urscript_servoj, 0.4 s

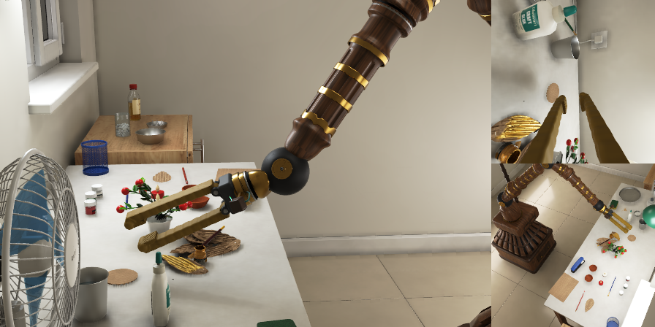R joints -16 45 98 39 -33 57, 1174 208 103, 90 -10 -41, 42 10 90, 36. Camera 1063 1438 598, -8 -96 -28, -100 8 0
servoj([-0.2719, 0.7874, 1.7096, 0.6793, -0.5785, 0.9944])
rq_move(190)

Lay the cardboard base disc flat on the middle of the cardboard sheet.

servoj([-0.2852, 0.9010, 1.5978, 0.7130, -0.7520, 1.1393])
